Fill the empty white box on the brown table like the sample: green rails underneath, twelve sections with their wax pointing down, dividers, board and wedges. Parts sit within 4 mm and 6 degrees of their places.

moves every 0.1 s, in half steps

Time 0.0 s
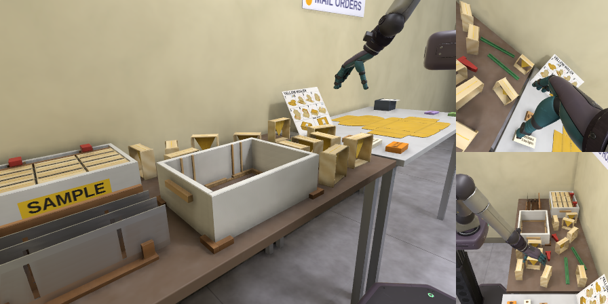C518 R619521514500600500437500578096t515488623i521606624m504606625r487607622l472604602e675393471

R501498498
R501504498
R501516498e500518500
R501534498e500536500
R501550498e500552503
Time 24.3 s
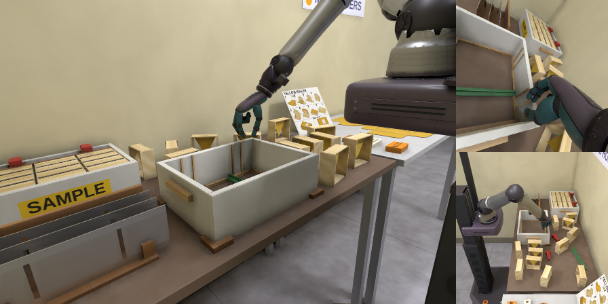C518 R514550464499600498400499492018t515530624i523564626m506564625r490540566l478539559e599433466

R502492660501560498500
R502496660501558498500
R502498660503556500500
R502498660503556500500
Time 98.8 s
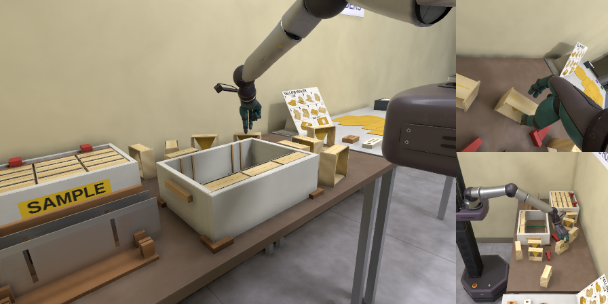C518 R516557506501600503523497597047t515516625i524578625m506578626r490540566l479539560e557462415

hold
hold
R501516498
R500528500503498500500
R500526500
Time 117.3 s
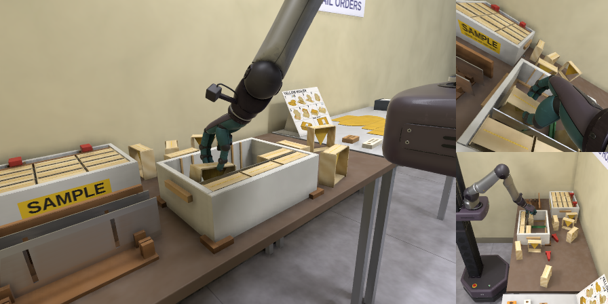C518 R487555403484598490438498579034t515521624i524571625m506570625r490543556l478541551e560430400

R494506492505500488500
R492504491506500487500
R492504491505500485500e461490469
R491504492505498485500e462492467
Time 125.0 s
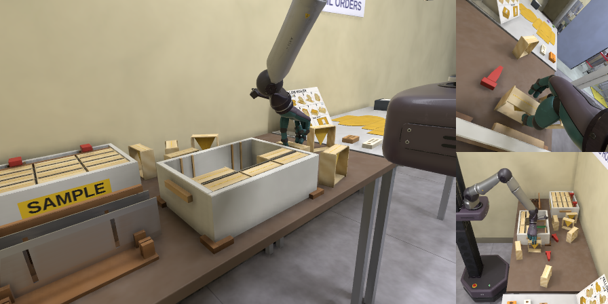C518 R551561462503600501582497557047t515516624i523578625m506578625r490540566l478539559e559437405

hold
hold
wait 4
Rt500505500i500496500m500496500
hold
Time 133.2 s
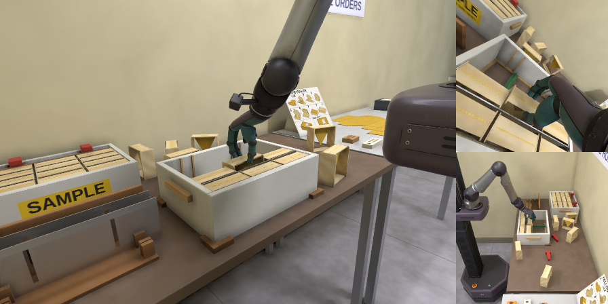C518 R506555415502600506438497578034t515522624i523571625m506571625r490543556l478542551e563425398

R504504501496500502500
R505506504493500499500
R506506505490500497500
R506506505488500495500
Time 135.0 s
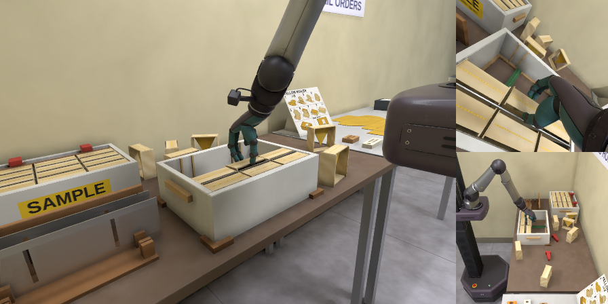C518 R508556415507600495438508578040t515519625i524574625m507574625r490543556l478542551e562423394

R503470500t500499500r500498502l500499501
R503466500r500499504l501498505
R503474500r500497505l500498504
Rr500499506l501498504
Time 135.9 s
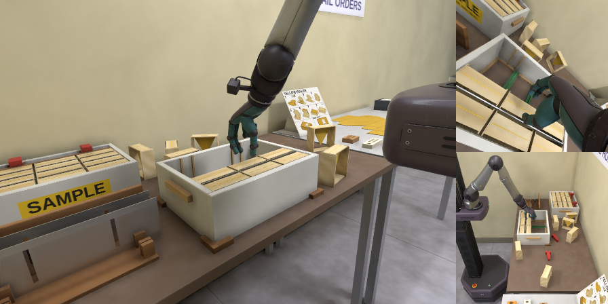C518 R508551415507600495438509578042t515518625i524575625m507575625r490540565l479539558e562418389

Rt500493501i500509502m500505501r500500503l500500502
Rt500482501i499518501m499515501r499502527l502496512
Rt500475499i498526499m498523501r496527551l499510539
Rt500477497i497519498m498525499r496555551l494541547
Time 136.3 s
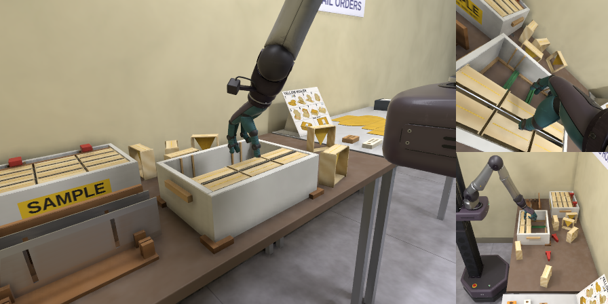C518 R508551415507600495438509578084t515497625i522599626m505594627r488552607l480539587e562418389

Ri498511498r497558528l489563530
Ri499504499r501541505l494551506
Rr501519498l499529494
Rl501511495
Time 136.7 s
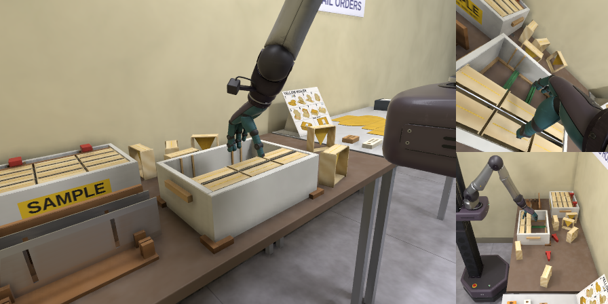C518 R508551415507600495438509578096t515488623i521605624m505606625r487605622l472601604e562418389

Rr500503499
hold
R498498496t500511502i500492501m499494500r500495500l500498502
R480496480t500518502i500484501m499488500r500488500l501488506
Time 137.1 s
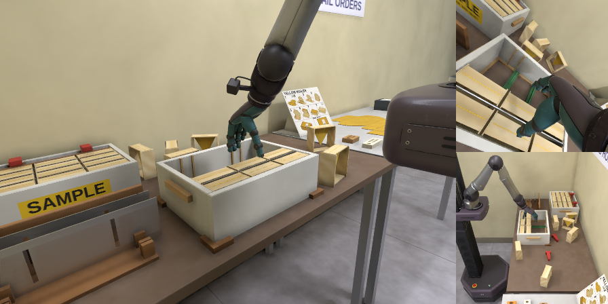C518 R507551415507600495438509578093t515493624i521600625m504602625r487603622l472602603e562418389

R455492461502498501500t500517501m500488500r500488500l500493504e469500484
R422492438502496501500t500512500i500488500m500488500r500489500l500494503e450504475
R398494420502494504500t500512500i500488500m500488500r500488500l500489502
R382496407502494504500t500514500i500488500m500488500r500488500l501490502
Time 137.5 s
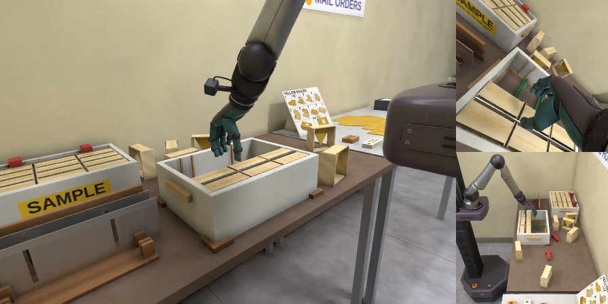C518 R493550404506600496436507577057t515512624i521582625m504586625r487587622l472588609e554418385

R376496401503492505500t500513500i500488500m500488500r500488500l500488501
R375498397503492505500t500510500i500488500m500488500r500488500l500488500
R375498397503492505500t500509500i500488500m500488500r500488500l500488500
R376498399503492505500t500509500i500489500m500488500r500488500l500488500e425538464
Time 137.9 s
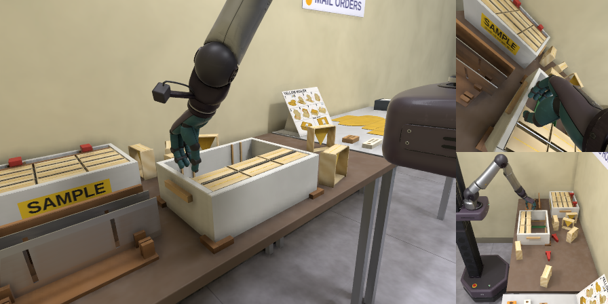C518 R471550387503600498433504574029t515525625i521567625m504571626r487572622l472573609e540423379

R375498400503492505500t500505500i500495500r500489500l500493500e427544466
R375498400503492505500t500503500i500496500m500494500r500495500l500495500
R375500400502494504500t500501499m500499499r500496500l500496500
R375502397502494504500t501506498i500495499m500499499
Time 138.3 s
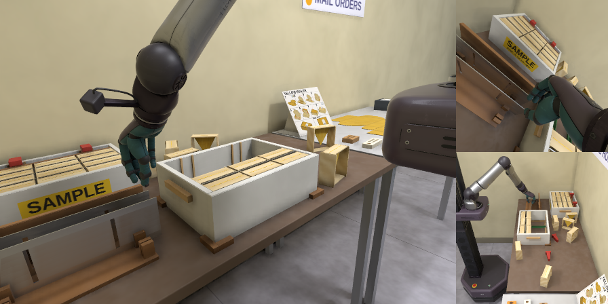C518 R448550371501600499429501571018t515530624i521562626m504564625r487564622l472566609e528431372

R376508399t500501500i500499500m500499500
R382518404t501504499i500498499m500498500
R395528417t501507499i500497499m500497500
R422540438t500500501i500501500m501500500
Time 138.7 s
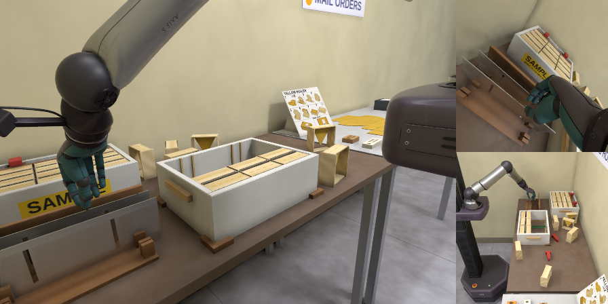C518 R428554355501600500428501570009t516536623i521559624m504562625r487563622l472565609e515444364

R452542461t500502500i500499500m500499500
R477532480t499495501i500504501m500501500
hold
hold
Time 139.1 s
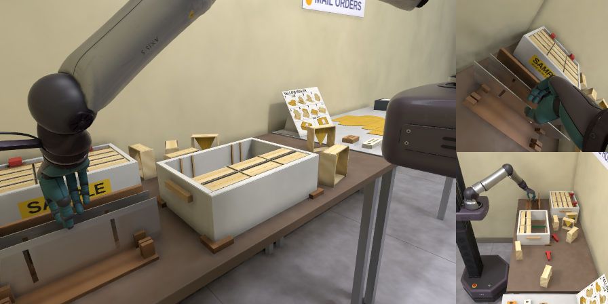C518 R423559351501600500428501570015t515532624i521562625m504563625r487563622l472565609e510452360

hold
hold
R504520501502498501500t500504500i500495500m500496500r500494500l500495500
R504536501
R504536501t500504500i500495500m500496500r500494500l500494500
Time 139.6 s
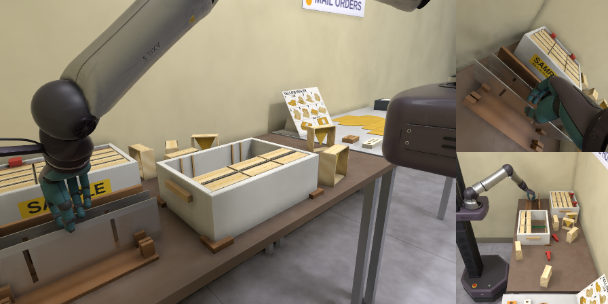C518 R423562351500600500428500569010t515534624i521559626m504560625r487558622l472561609e509454360

Rt500504500i500495500m500496500r500494500l501494500
Rt500504500i500495500m500496500r500494500l501494500
Rt500504500i500494500m500496500l500495500
Rt500504500m500495500l500497500
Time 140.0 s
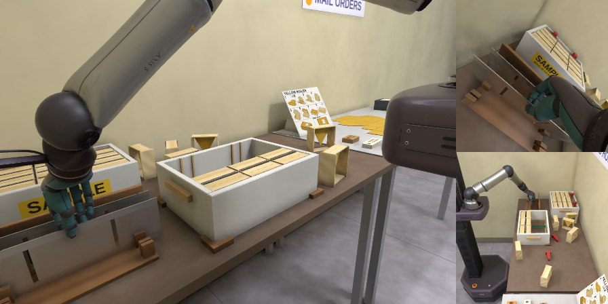C518 R423564351500600500428500569001t515538624i521554626m504555625r487552622l472554609e509455359

Rt500501500i500499499m500495500
Rt500504499i500495498m500500499r500497500l500496500
Rt501511496i499492497m500500499l500497500
Rt502517493i499488496m500499498
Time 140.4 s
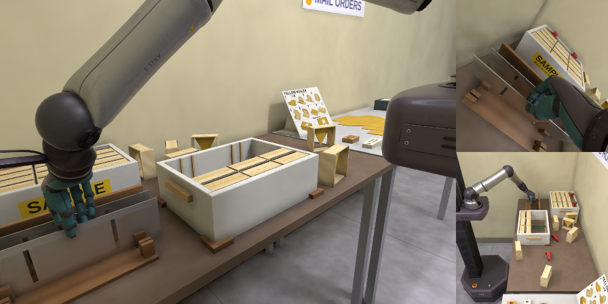C518 R423564351500600500428500569000t515539624i521553626m504553624r487549622l472550610e509455359

Rt502518493m500497499r501496498
Ri499487495l500499500
hold
Rt501517493
hold
R503482500
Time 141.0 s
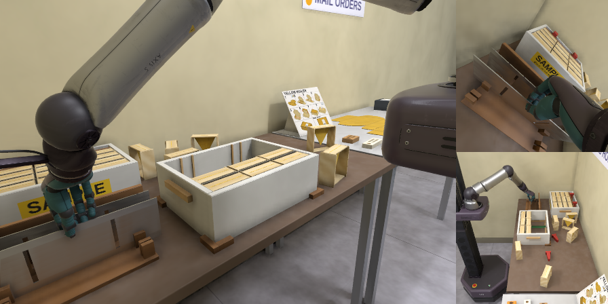C518 R423564351500600500428500569000t516540624i520553626m504552624r487549622l472549609e509455359

R503452500
R502410501
R503372500
R509352508
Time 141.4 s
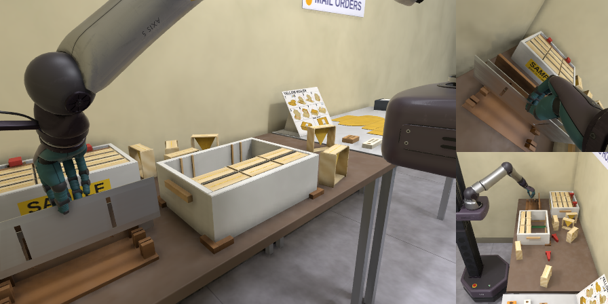C518 R423549351500600500428499569000t516540624i520553626m504552624r487548622l472549609e512448361

R524346521
R546366548
R574402580498498499500
R597442605494496498500
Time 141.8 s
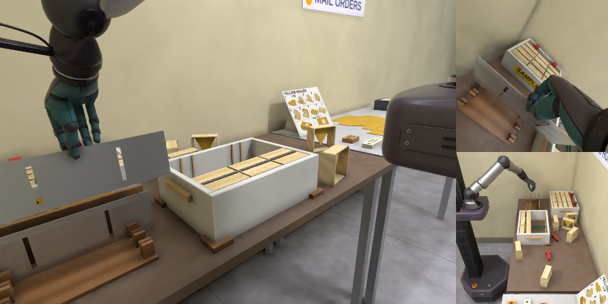C518 R432528361500600500427500569000t516540624i520553626m504552624r487548622l472549609e524432367

R609470618491494495500
R614488622490492494500e602450569
R615496623488490492500e601460566
R615498623488490492500
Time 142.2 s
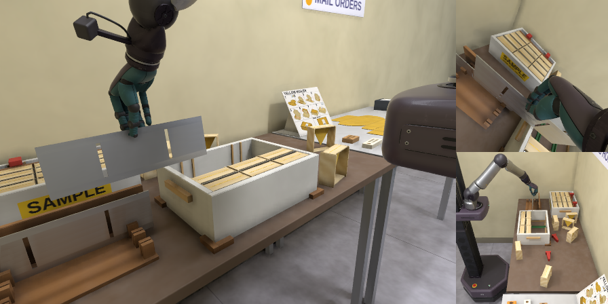C518 R451526381503600494424507565000t516540624i520553626m504552624r487548622l472549609e541422379

R614496625487488494500
R614498625487488494500
R614498625487490494500
R614498625487490494500
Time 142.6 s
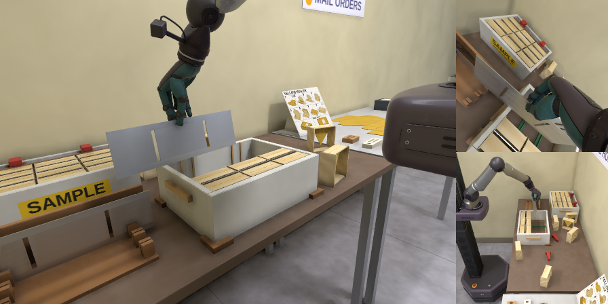C518 R471526403508599487421514559000t516540624i520553626m504552624r487548622l472549609e561420391

R614498625488490492500t500517493r500498499
R612502621490492494500e616540568
R606508615493494496500e605540553
R589520593
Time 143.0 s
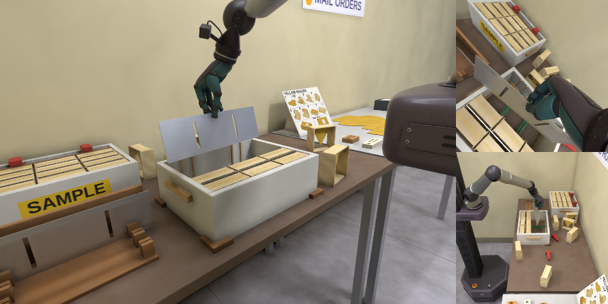C518 R489527423511598481419520555000t515540624i520553626m504552624r487548622l472549609e581426403

R560534562
R534536532
R514524512
hold
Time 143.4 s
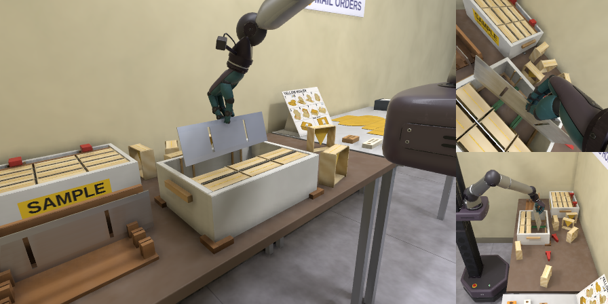C518 R495532429511598481418520554000t515540624i520553626m504552624r487548622l472549609e587431407

hold
hold
hold
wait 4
R499518502497500497500
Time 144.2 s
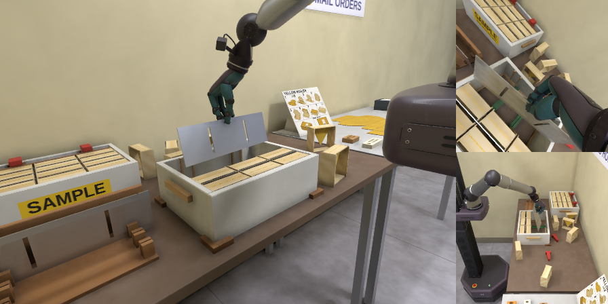C518 R495533429512598481418520554000t515540624i520553626m504552624r487548622l472549609e587431407

R496540505494502495500
R497566503494502495500
R501578498497504497500
R510586488500508497500e455518506
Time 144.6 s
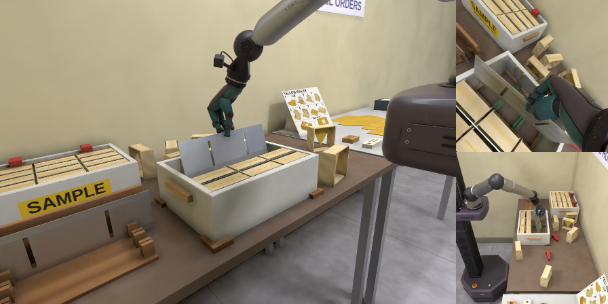C518 R495544429514597478420524555000t515540624i520553626m504552624r487548622l472549609e583437411

R518586479503514497500e443500493
R522576471504518495500
R522564471505518497500
R520544477504514498500
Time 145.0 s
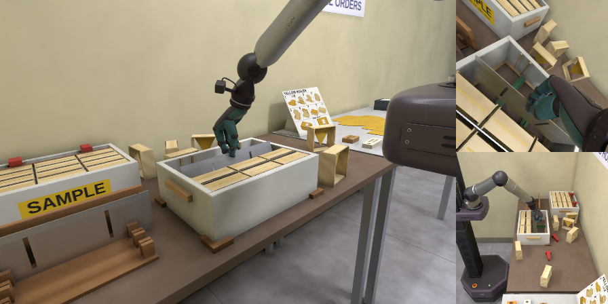C518 R498557425514597478426525563000t515540624i520553626m504552624r487548622l472549609e573436409

R513526485503510497500
R507510492
Rt500516494m500497498
hold
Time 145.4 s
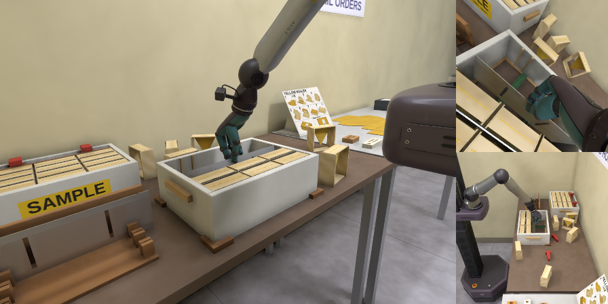C518 R499560424514597478429525566000t515540624i520553626m504551624r487548622l472549609e568434407

hold
R502500501
R500502503
R500504503
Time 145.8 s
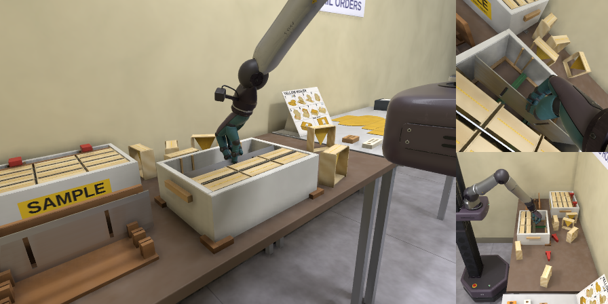C518 R499560424514597479429525566000t515540624i520553626m504551624r487548622l472549609e568435407

R500506500
hold
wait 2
R503500497t500513495i500490496m501498499r501498500
R505500497t500504499i500497499m500499500r500499500
